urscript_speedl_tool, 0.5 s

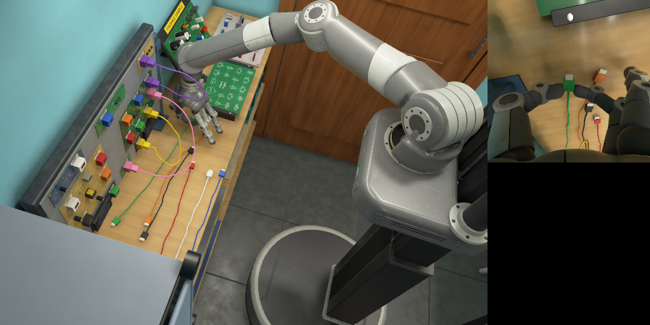R -60 1112 902, 1 100 -9, 88 -5 -47, 13, tips 0 -19 157, 30 100 174, 0 17 160, -30 105 172. Base. Camera 1946, 10 83 56, 99 -11 0

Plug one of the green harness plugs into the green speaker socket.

speedl(in_tool([0.003, 0.014, -0.179, 0.04, 0.19, -0.10]), a=5)
rq_move(255)
set_thumb([0.000, 0.000, 0.000])
set_index([0.000, 0.000, 0.000])
set_middle([0.000, 0.000, 0.000])
set_ring([0.000, 0.000, 0.000])
set_base([0.000, 0.000, 0.000])
